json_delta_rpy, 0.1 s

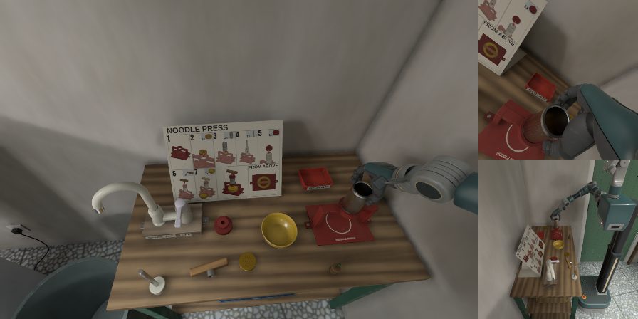R 454 -397 1010, -1 1 -100, 100 2 -1, 59, tips 15 10 124, 24 84 125, 6 84 125, -10 40 66, -21 39 60. Base. Camera 131 -12 1542, 66 -5 -75, -7 -100 0

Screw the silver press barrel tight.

{"arm": {"position": {"x": 0.0, "y": -0.1, "z": -0.6}, "rotation": {"roll": 0.0, "pitch": 0.0, "yaw": -0.3}, "grip": 0.53, "thumb": {"thumb_x": 0.1, "thumb_y": 2.2, "thumb_z": 0.0}, "index": {"index_x": 0.0, "index_y": -1.9, "index_z": 0.0}, "middle": {"middle_x": 0.0, "middle_y": -1.9, "middle_z": 0.0}}}
